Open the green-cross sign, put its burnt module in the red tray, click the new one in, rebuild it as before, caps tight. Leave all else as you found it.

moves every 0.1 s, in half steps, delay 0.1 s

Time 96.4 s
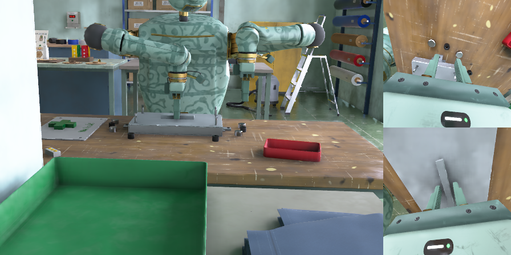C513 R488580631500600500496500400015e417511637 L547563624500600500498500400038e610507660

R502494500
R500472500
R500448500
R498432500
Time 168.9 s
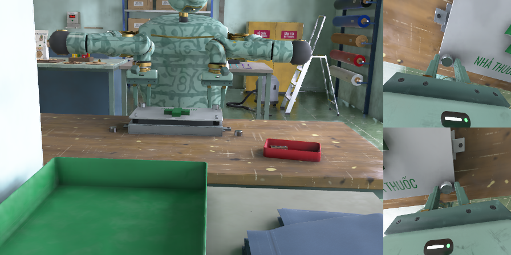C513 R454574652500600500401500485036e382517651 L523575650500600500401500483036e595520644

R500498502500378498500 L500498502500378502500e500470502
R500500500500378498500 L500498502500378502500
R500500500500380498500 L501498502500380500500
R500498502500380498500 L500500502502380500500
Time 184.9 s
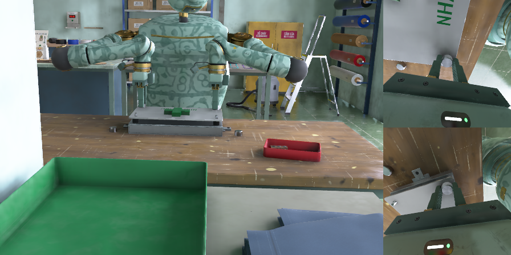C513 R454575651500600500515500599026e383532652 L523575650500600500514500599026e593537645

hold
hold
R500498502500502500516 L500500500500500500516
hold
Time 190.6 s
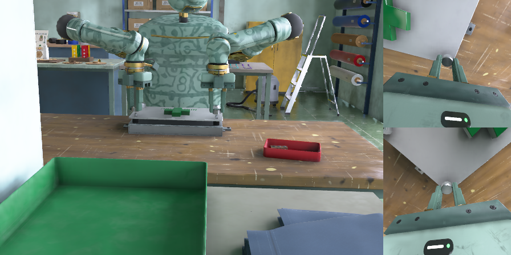C513 R452570613500600500584500446026e390504648 L522571611500600500600500506026e585499642

hold
R498506500 L502506500
R498512500 L502512500
R500514500 L500516500
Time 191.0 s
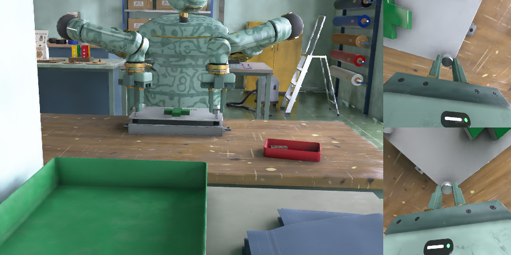C513 R452571613500600500585500447026e390504647 L522572611500600500600500507026e585499642

R500512502 L500514502
R500510502 L500510502
hold
hold
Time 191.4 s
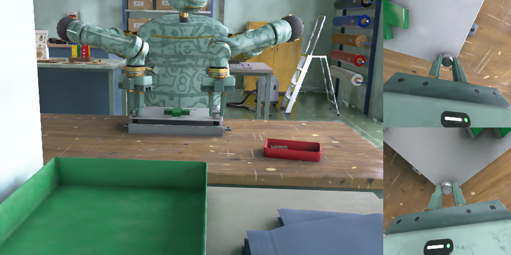C513 R453574612500600500585500447026e390506647 L522574610499600500600501507026e585501641

R497500503500548500500 L501502502500548498500
R497500503500598500500 L501502502500598498500
R499500504500622502500 L501502502500620500500
R500500502500622502500 L501502502500622500500
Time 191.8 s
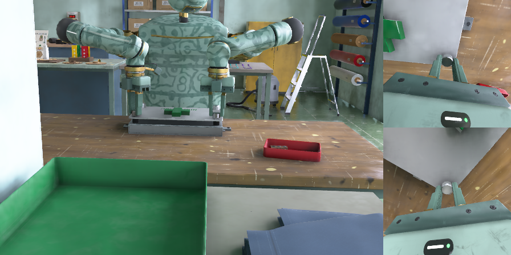C513 R452574612500600500563500422026e390507647 L522574610500600500597500475026e586504641

R500500502500622502500 L501502502500624498500
R500500502500624500500 L500502502500624498500
R500500502500622500500 L500502502500624500500
R500500500500622502500 L500500502500624500500
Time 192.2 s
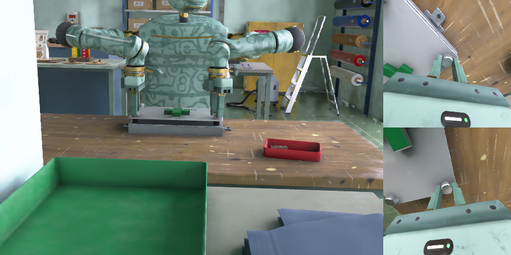C513 R452574613500600500481500402026e389511647 L522574610500600500544500410026e587511640

R500500500500622502500 L500500502498622500500
R500500500500622502500 L500500502500622500500
R498500500500622502500 L500500502500624500500
R498500500500622502500 L500500502500622500500
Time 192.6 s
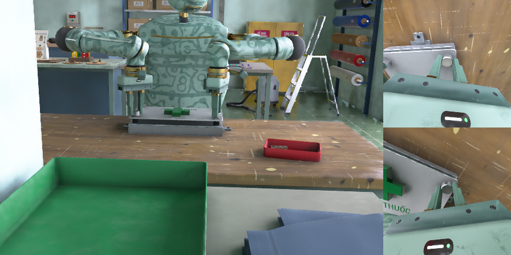C513 R452574613500600500412500452026e389515647 L522574611500600500459500409026e588518640

R499498498500622502500 L500500500500622500500
R499498498500622502500 L500500500500622500500
R499498498500622502500 L502500500498622500500
R498498500500622502500 L500500500498622500500
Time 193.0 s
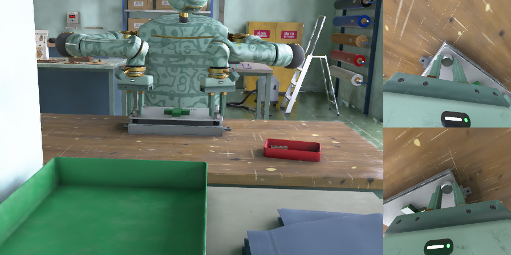C513 R453574613501600500407501536026e388520647 L522575611500600500404500473026e588525640

R496498499499620504500 L500500500500620498500
R496498499499622504500 L500500500500620498500
R496498499500622502500 L502498500498620500500
R496498499500622502500 L502498500498622500500
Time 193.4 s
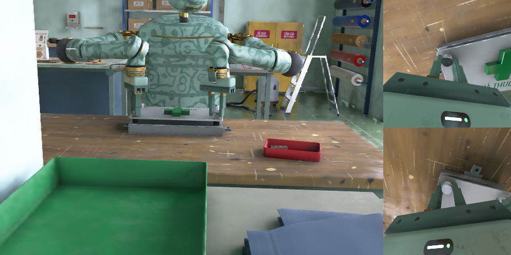C513 R453574613500600500468500595026e389525646 L522575611500600500418500557026e587532640

R496498499500622502500 L502498500499622498500
R496498501500622500500 L500498500499620498500
R496498501500622500500 L500498500499620498500e485540505
R498498501500614502500 L500498500498614500500
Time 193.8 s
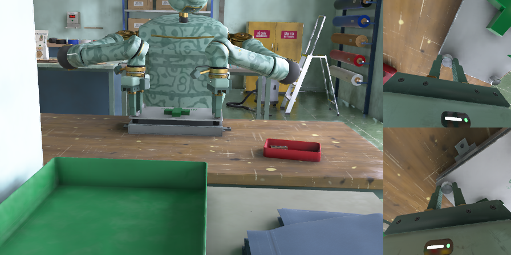C513 R453574612500600500552500586026e389531647 L522575611500600500490500600026e585539640

R498498501500574500500 L500498498498574500500
R498498501500528500510 L500498498498528500510
hold
L500500502500500500500
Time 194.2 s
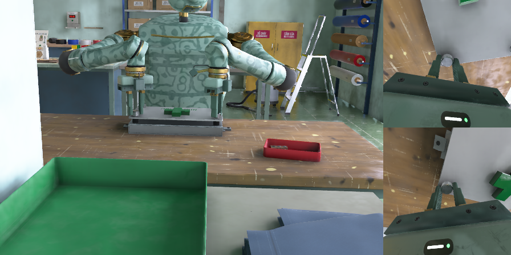C513 R452574612500600500589500546036e390535647 L522575610500600500544500590036e583544641

hold
R500498502500492500500 L500498502500492500500
R500498502500452500500 L500498502500450500500
R500498502500408500500 L500498502500406502500
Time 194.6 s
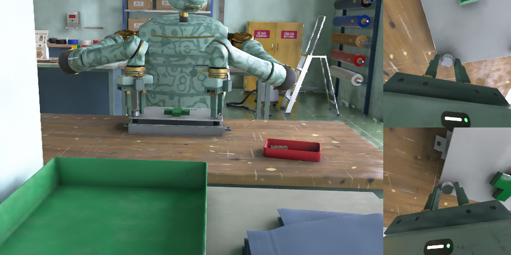C513 R452574613500600500588500548036e390534647 L522575611500600500542500591036e583544641

R500498500500384500500 L500498502500384502500
R502498500500380500500 L500498502500380502500e513468497
R501498502502378500500 L500498502500378500500
R500498502502378500500 L501500502500378500500
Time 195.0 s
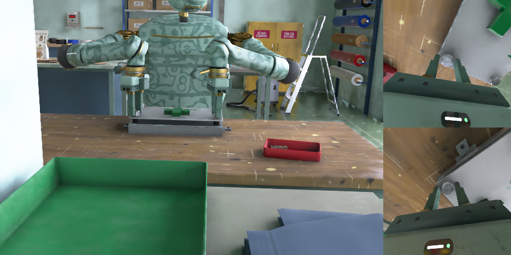C513 R452574612500600500532500595036e389529647 L522575611500600500469500595036e585537640

R500498500500380498500 L502498500500380502500
R500498502500380498500 L500498502500380502500
R500500502500380498500 L500498502500380500500
R500498502500378498500 L500498502500380500500
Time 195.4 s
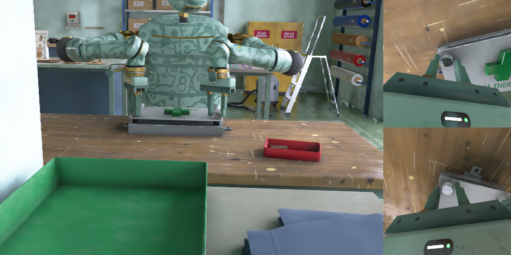C513 R452574613500600500448500585036e389523646 L522575611500600500407500537036e587530640

R500498500500378500500 L500498500500378502500e504472501
R500498500498380500500 L500500502500380502500
R500498500500380498500 L500500502500380500500
R500498502500378498500 L500498502500380500500
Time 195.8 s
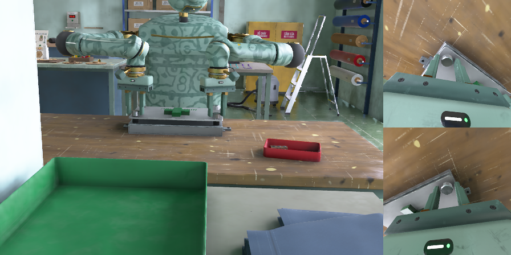C513 R452574612500600500401500515036e389517646 L522575611500600500412500453036e588523640

R500498502500380498500 L500498502500378500500
R500500502500378500500 L501498502500378502500
R500498500500378500500 L500498502500380502500
R500498502500380498500 L500498500500380500500
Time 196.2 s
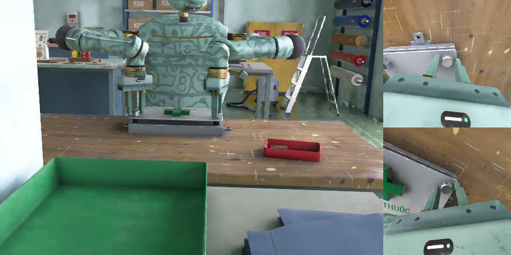C513 R452574613500600500425500434036e389513647 L522575611500600500480500402036e588515640

R500498502500380498500 L500498500500378500500
R500500502500380498500 L500498502500380500500
R500498500500380500500 L500498502500380502500
R500498500500380500500 L500498502500380502500
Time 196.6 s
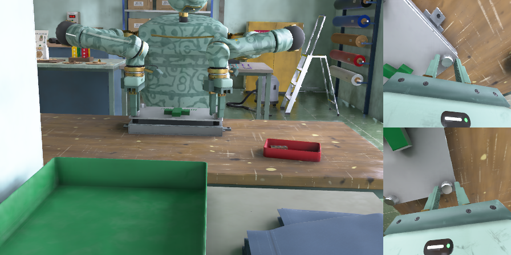C513 R452574613500600500503500400036e389509647 L522575611500600500562499421036e587508640

R500498502500378498500 L500500502500378500500
R500498502500386498500 L500500502500388500500
R500500500500426500500 L502498500500426500500
R500500502500472500464 L501498502500472500464
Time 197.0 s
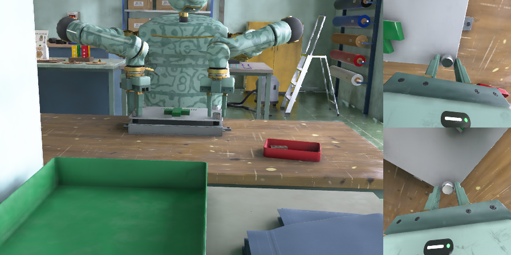C513 R452574613500600500577500436036e390505647 L522575610500600500600500495036e585501641

R500498502500496500500 L500498502500496500500
hold
hold
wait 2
R498498501500550500500 L501498502500548500500
